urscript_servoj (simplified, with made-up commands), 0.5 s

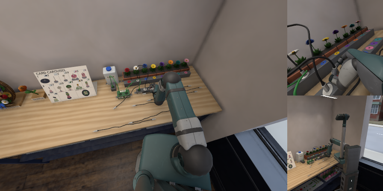R joints -19 76 97 -64 74, 657 241 65, 48 77 -41, 85 -52 2, 1, tips 18 35 105, 18 57 108, 7 45 63. Torso joints 775. Base. Head 10 57. Camera 9 185 893, 53 9 -84, 17 -99 0
servoj([-0.3260, 1.3310, 1.6863, -1.1251, 1.2963])
rq_move(252)
set_thumb([0.018, 0.035, 0.105])
set_index([0.018, 0.057, 0.108])
set_middle([0.007, 0.045, 0.063])
set_torso([0.775])
set_base([0.000, 0.000, 0.0000])
set_head([0.1719, 0.9980])

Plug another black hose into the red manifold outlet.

servoj([-0.3273, 1.3835, 1.6398, -1.1344, 1.2996])
rq_move(254)
set_thumb([0.020, 0.050, 0.096])
set_index([0.022, 0.042, 0.098])
set_base([0.000, 0.000, 0.0005])
